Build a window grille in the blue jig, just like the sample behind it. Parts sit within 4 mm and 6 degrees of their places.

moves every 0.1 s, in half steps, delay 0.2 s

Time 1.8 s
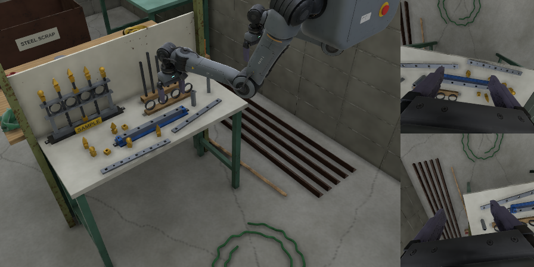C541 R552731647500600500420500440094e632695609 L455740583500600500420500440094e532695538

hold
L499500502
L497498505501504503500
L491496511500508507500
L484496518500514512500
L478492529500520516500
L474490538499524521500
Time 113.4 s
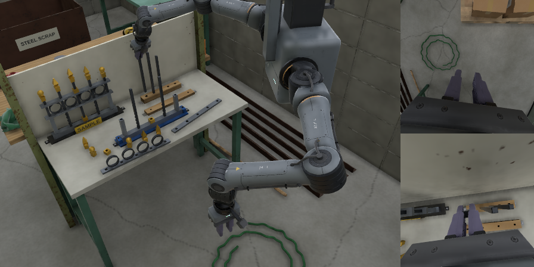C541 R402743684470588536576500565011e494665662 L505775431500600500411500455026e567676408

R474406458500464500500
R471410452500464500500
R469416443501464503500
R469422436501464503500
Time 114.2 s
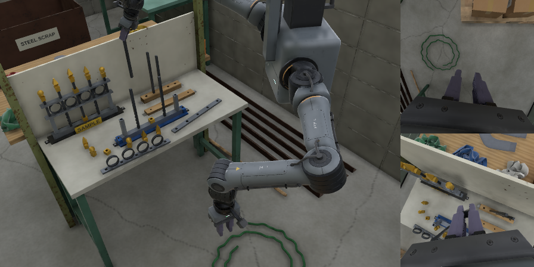C541 R391705662456588515531500595011e495647658 L505775431500600500411500455026e567676408

R482464402499464502500
R485476397499464502500
R489488395500464500500
R492500394500466500500
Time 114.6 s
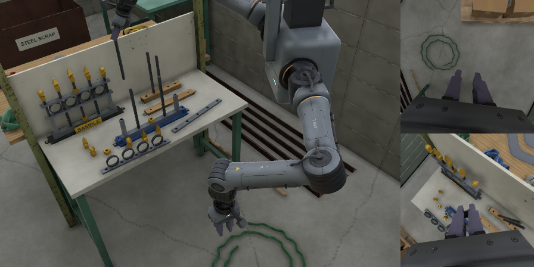C541 R386696641453588502504500600011e493642648 L505775431500600500411500455026e567677408

R495514396500466500500
R499524398500464500500
R501540407500464500500
R500556416500464500500
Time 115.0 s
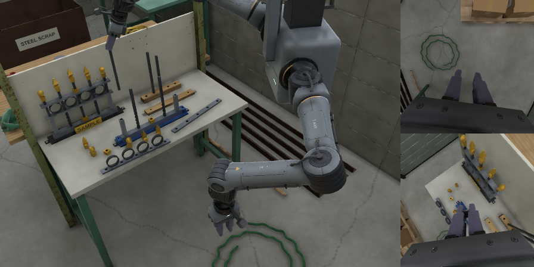C541 R384698618454588490477500597011e490641641 L505775431500600500411500455026e567677408

R501574433500464500500
R501582452500466500500
R501574475500472500500
R502556489500480500500
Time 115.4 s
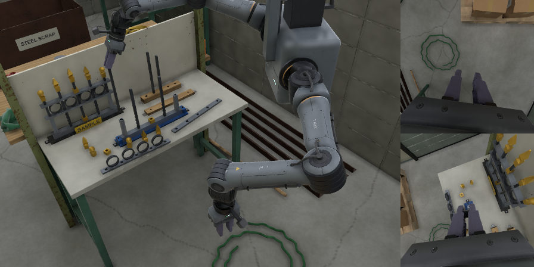C541 R384712600459588477451500587011e486647636 L505775431500600500411500455026e567677408

R501530498500490500500
hold
hold
hold
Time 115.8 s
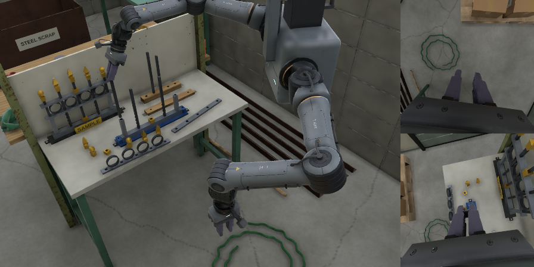C541 R385722598462588472441500580011e484654636 L505775431500600500411500455026e567677408

hold
R501508503
R502518504
R503524502
R502520501
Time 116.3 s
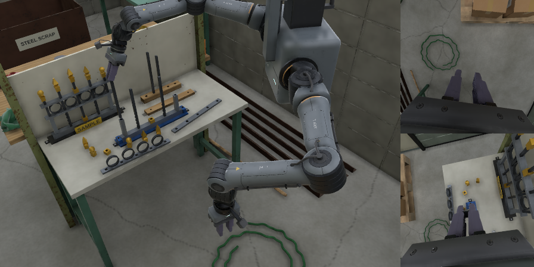C541 R385724598462588472441500581011e484654637 L505775431500600500411500455026e567677408

R500510500
hold
hold
R500522500
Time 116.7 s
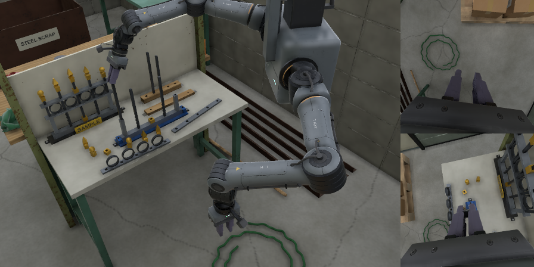C541 R385727598462588472441500581011e484656638 L505775431500600500411500455026e567677408

R500546500
R500558500
R500558500
R500560500
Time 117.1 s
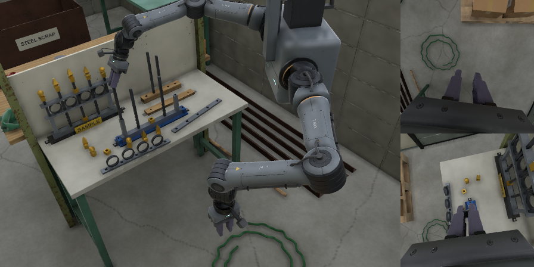C541 R385734598462588472441500581011e484659638 L505775431500600500411500455026e567677408

R501560498
R501546498
R500532500
R500526500
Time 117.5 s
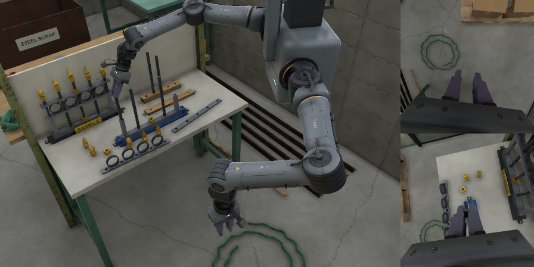C541 R385748598462588472441500581011e483666638 L505775431500600500411500455026e567677408

R500528500
R500528500
R500520500
R500510500
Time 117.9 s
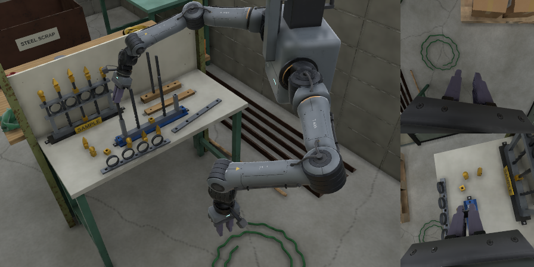C541 R385755598462588472441500581012e482671637 L505775431500600500411500455026e567677408

hold
hold
R500500500500500500515
hold
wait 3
